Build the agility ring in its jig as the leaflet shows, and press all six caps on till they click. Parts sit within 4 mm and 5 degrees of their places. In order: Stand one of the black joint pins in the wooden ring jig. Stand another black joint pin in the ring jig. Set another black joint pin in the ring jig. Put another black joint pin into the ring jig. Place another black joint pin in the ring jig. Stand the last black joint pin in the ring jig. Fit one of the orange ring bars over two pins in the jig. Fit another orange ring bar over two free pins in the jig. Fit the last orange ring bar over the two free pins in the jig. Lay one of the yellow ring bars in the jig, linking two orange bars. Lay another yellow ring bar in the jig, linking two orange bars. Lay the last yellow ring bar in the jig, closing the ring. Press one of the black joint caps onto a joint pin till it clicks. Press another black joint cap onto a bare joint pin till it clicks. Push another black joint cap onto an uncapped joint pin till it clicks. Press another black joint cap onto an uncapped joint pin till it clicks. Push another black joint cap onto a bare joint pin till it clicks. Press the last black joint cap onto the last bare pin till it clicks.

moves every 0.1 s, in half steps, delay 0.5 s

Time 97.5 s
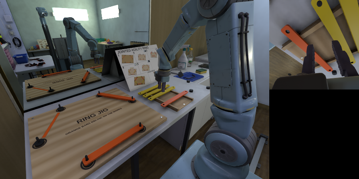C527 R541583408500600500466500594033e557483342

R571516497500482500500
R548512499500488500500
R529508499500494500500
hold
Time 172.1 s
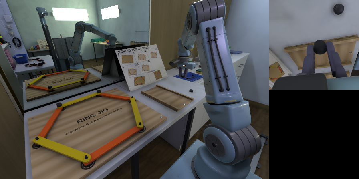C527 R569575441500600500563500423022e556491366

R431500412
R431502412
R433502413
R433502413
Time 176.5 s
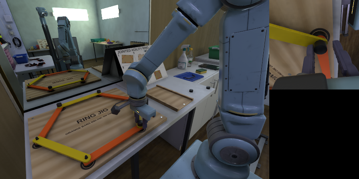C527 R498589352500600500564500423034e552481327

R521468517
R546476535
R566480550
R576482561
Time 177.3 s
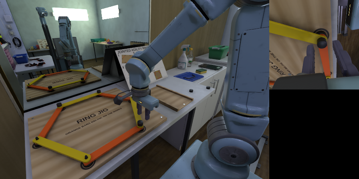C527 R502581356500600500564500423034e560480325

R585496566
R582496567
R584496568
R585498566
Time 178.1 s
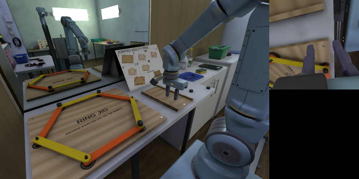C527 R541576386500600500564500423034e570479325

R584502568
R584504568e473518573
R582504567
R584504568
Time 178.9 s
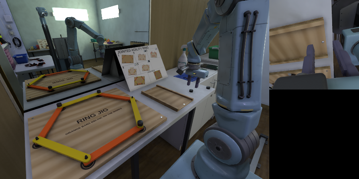C527 R576576413500600500564500423034e562483344

R581526565
R578534563
R568538555
R559540546
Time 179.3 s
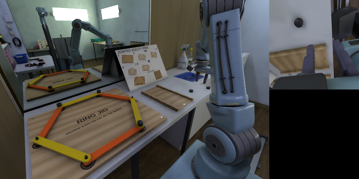C527 R594577428500600499564499423034e562489362

R544532534
R527522522
R512512512
hold
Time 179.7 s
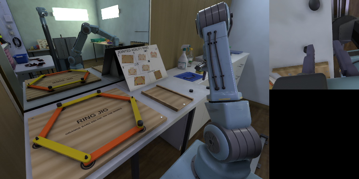C527 R614583443500600499564499423034e572502383

hold
hold
R494518498
R492536499
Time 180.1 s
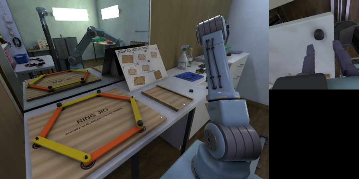C527 R623590450500600499564499423034e576508390

R494538500
R499530497
R502524496
R503518497
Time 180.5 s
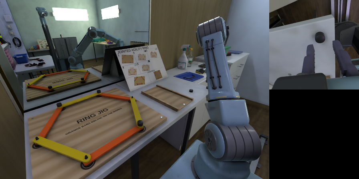C527 R623590450500600500564500423034e576508390

R501510498
hold
hold
R500500500502500501466
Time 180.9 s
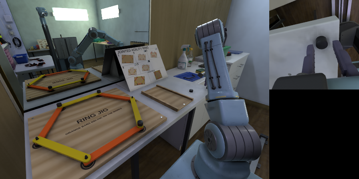C527 R622598449500600499564500423034e576510392

hold
hold
hold
hold
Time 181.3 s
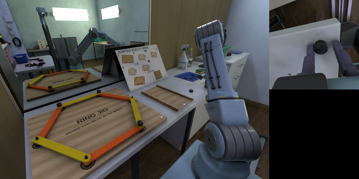C527 R622600449500600500564500423034e576510393

hold
hold
hold
R501492498
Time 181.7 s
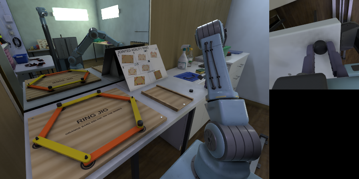C527 R622600449500600500564500423023e576510392

R501482498
R500468500
R496460498
R481452490
R461446479
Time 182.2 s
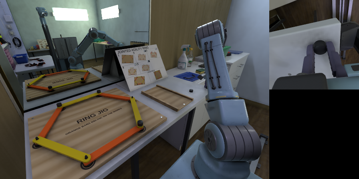C527 R622600449500600500564500423022e576510392

R437444469
R425444462
R413454454
R410470451498500499500
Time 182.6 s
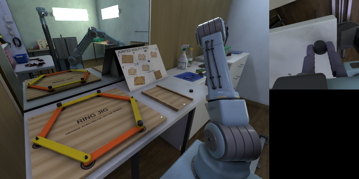C527 R622594449500600500563500423022e576508390

R404484451
R400492449
R404496451
R404496451
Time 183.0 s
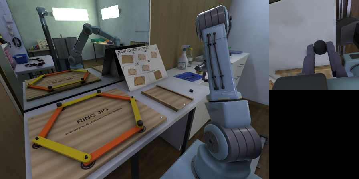C527 R607580441500600501563501423022e566495375

R404496451
R403496448
R403498448
R404498451
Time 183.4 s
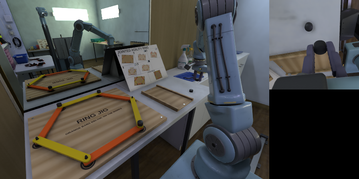C527 R586577430501600501563500423022e559488360

R402496450
R402496450
R404496451
R404496451
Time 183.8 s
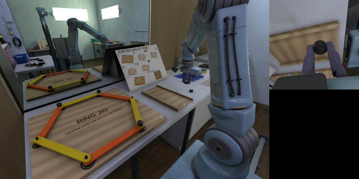C527 R568576421501600501563500423022e557485349

R402498450
R402498450
R404498451
R404498451
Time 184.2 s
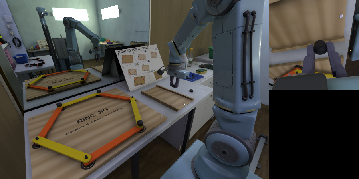C527 R544575409500600501563500423022e557482338

R402500450
R404502451
R404502451e456510492
R403502452
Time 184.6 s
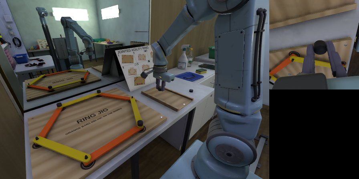C527 R522574397500600501563500423022e554481334

R404502451
R405502453
R402502450
R404504451
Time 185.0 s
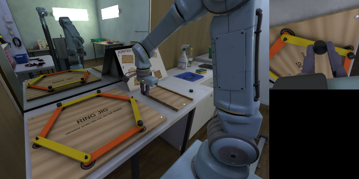C527 R501575386500600501563500423022e547483332

R402504450
R402504450
R402504450
R403504452
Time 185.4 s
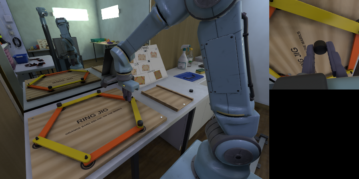C527 R479575376500600501563500423022e536486331

R403504452
R404504451
R404504451
R401506452
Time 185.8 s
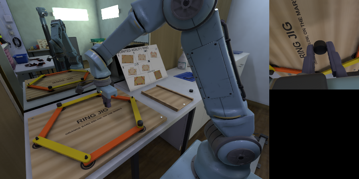C527 R460576366500600501563500423022e526490329

R401510452
R403514452500500500500
R412516456
R425516462
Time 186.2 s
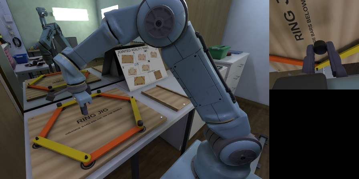C527 R436577353500600500563500423022e507501325

R443514471
R462512482
R482504492
hold
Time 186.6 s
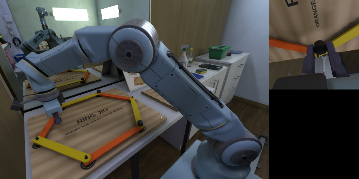C527 R415579343501600500563500423022e492515323

hold
hold
R494510498
R492518494
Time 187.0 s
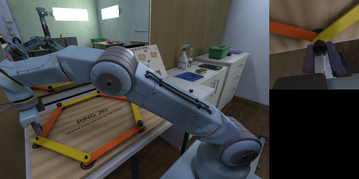C527 R404582337500600500563500423022e485525322

R490520493
R493514495
R497514497
R498518499
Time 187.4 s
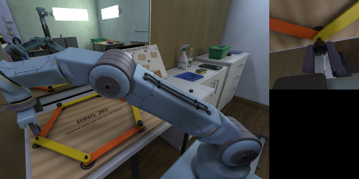C527 R404582337500600500563500423022e485525322

R500518500
R500520500
R500520500
R500522500
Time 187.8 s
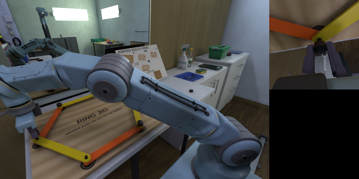C527 R402586336500600500563500423022e483528321

R500520500
hold
R499510502
R500502500
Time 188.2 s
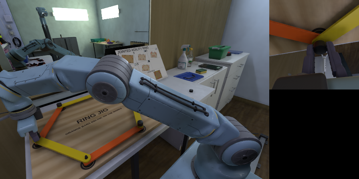C527 R402590336500600500563500423022e482528321

R500500500
R500500500500500500500
hold
hold
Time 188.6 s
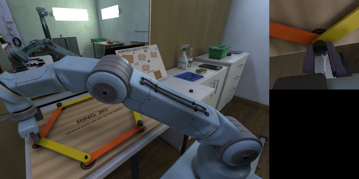C527 R402590336500600500563500423022e482528321

R500500500500500500511
hold
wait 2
R499496502
R496488505
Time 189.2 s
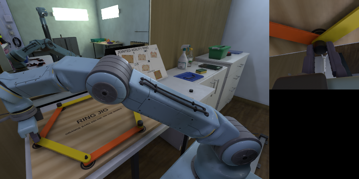C527 R402590336500600500564500423023e482528321

R496478505
R498466504
R515462511
R540472523
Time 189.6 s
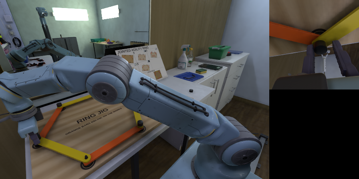C527 R402590336500600500564500423033e482528321

R565480536
R585480545
R596482551
R599486553
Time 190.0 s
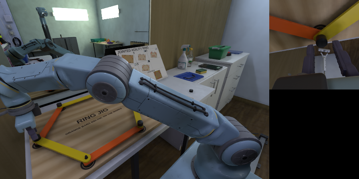C527 R403583337500600500564500423033e483527322

R598492555
R598494555
R597496552
R597496552
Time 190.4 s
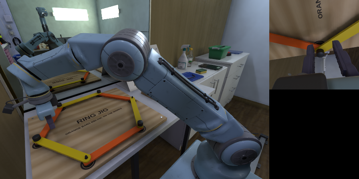C527 R420579346500600500564500423033e497510324

R595496553
R597496554
R597496554
R599496553
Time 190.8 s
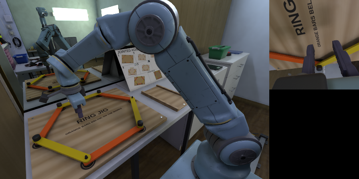C527 R441578358500600500564500423033e512497327

R596496551
R597496554
R597498554
R598500555
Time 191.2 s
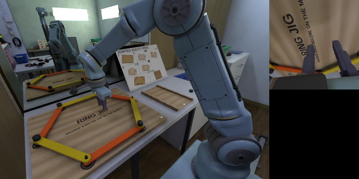C527 R460577369500600500563500423033e522491330

R597500554
R595500553
R597500552
R596502551
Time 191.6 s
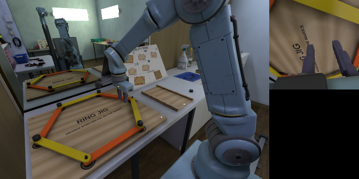C527 R484576382500600500564500423033e538485333

R597502554500500500500
R597502554
R595504553
R595506553
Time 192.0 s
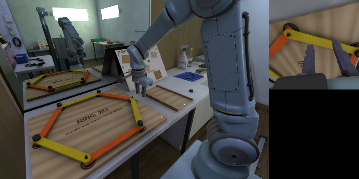C527 R505576394500600500563500423033e547483336

R595504553
R597504554
R598504555
R595504553
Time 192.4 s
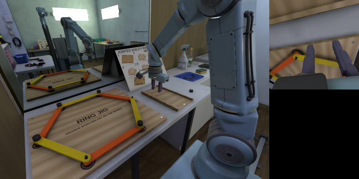C527 R524576404500600500564500423033e551483338

R595506553
R597510554
R597518554
R595526553
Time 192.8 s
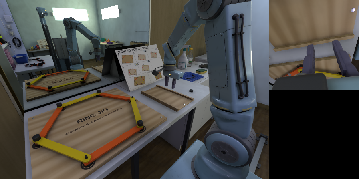C527 R548578417500600500564500423033e553484347

R587534550
R577538543
R561534535
R544528525
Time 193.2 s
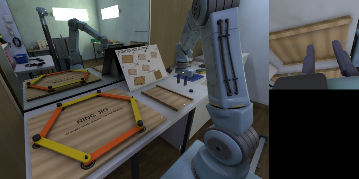C527 R567579427500600500564500423033e554487355

R522516514
R507506505
R502500501
hold
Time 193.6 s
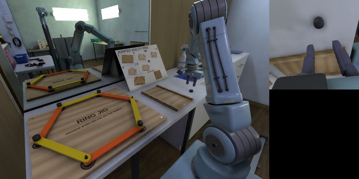C527 R585587437500600499564500423033e558493370

hold
R496518500
R493536501
R493538501
R499530497
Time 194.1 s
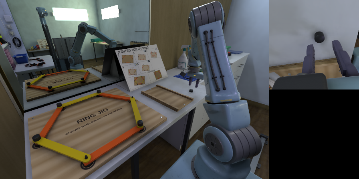C527 R589590440500600500564500423033e560497376

R502522496
R503518497
R501512498
hold
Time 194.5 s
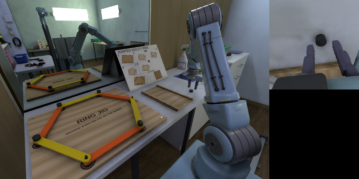C527 R588596440500600500564500423033e560498378

hold
R500498500500500500466
hold
R500500500
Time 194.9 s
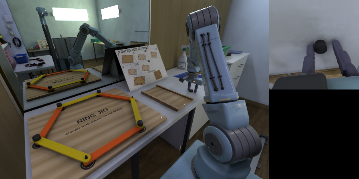C527 R589600440500600500564500423033e560500380

hold
hold
hold
hold
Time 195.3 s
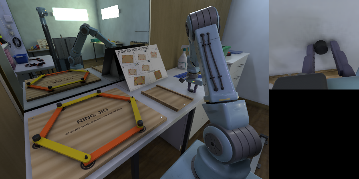C527 R589600440500600500564500423023e560500380

hold
R500492500
R500484500
R500470500
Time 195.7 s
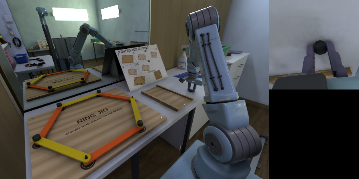C527 R589600440500600500564500423023e560500380

R499460497
R485452485
R469448470
R451442456
R441442445
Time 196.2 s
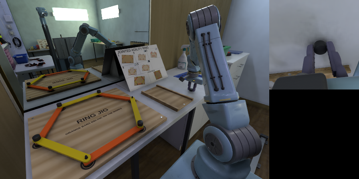C527 R589596440500600500564500423022e560498378

R431452436
R427466430
R422480428
R423490426
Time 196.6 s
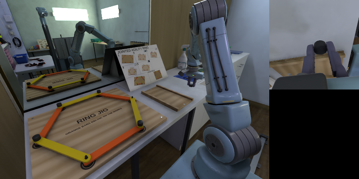C527 R582585434500600500564500423022e558492367

R420494427
R422494428
R422496428
R423496426
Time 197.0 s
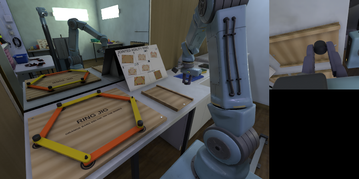C527 R569577421500600500563500423022e558485352

R423496426
R422496428
R422498428
R422498428
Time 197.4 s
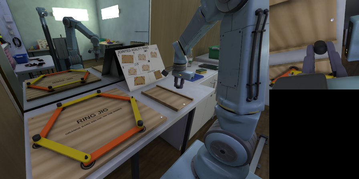C527 R551575405500600500563500423022e561481337

R422500428
R422500428
R422502428
R422502428
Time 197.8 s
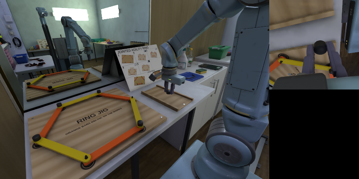C527 R534574389500600500563500423022e566480328

R419502429
R419504429
R419504429
R420504427
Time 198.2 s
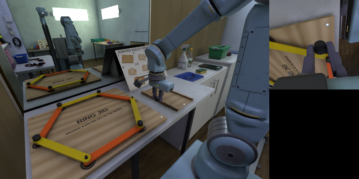C527 R515574371500600500563500423022e567480324

R418504426
R420506427
R419508429
R417508428500498500500e435514490
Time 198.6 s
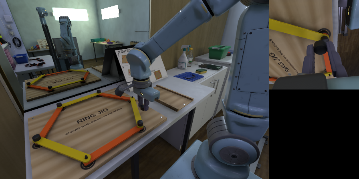C527 R500575357500600500563500423022e562480324

R417510428
R422514428
R429516437
R436518445
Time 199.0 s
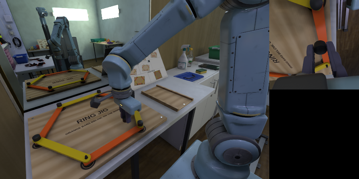C527 R482576341500600500563500423022e552481325

R454514461
R470510474
R484504487
hold
